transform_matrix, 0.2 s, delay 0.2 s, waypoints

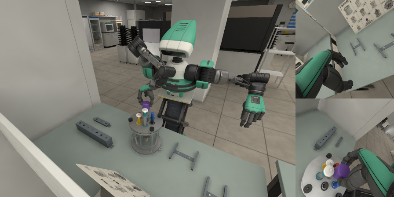R 476 -38 308, 1 0 -100, -8 -100 0, 35, tips 14 20 125, 24 70 125, 6 70 125, -10 43 56, -22 42 51. L 340 441 263, 0 -1 -100, -100 -1 0, 46, tips 15 -16 124, 24 -77 125, 6 -77 125, -10 -40 66, -22 -39 60. Base. Camera 1019 253 703, -76 -40 -51, -46 89 -1
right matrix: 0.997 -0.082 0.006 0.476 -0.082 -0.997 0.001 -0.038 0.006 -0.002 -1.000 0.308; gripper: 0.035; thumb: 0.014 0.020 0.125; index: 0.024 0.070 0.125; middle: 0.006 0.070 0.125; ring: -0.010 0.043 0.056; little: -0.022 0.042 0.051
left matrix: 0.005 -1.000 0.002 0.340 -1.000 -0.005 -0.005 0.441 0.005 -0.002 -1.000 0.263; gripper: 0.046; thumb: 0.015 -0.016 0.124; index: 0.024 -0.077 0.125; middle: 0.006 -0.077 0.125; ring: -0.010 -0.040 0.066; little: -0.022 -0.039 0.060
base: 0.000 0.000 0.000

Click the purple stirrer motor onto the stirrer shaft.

right matrix: 0.997 -0.083 0.008 0.476 -0.083 -0.997 0.002 -0.038 0.008 -0.002 -1.000 0.310; gripper: 0.020; thumb: 0.017 0.044 0.119; index: 0.023 0.058 0.122; middle: 0.006 0.059 0.121; ring: -0.011 0.043 0.056; little: -0.021 0.041 0.051
left matrix: -0.004 -1.000 0.001 0.340 -1.000 0.004 -0.009 0.441 0.009 -0.001 -1.000 0.263; thumb: 0.015 -0.017 0.124; ring: -0.010 -0.041 0.066; little: -0.021 -0.039 0.060
